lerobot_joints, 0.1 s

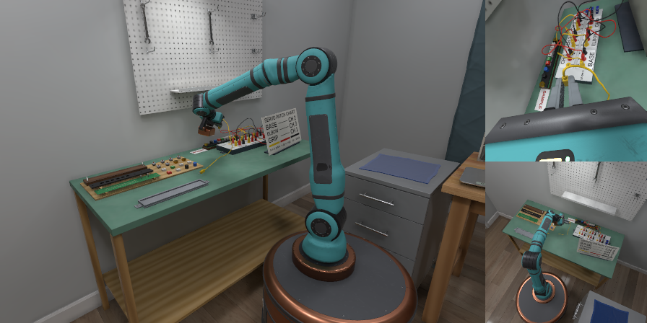R joints -15 3 109 -59 67 -68, 729 -3 932, 37 -72 -59, -92 -37 -14, 10. Base. Camera -425 917 1252, 68 -65 -34, -69 -72 -2
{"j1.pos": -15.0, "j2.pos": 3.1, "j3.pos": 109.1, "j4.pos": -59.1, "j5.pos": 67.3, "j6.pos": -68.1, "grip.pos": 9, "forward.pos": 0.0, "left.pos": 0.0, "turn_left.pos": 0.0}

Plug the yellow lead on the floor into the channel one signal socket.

{"j1.pos": -9.9, "j2.pos": 8.3, "j3.pos": 105.8, "j4.pos": -59.5, "j5.pos": 67.1, "j6.pos": -68.6, "grip.pos": 6, "forward.pos": 0.2, "left.pos": -0.1, "turn_left.pos": 0.0}
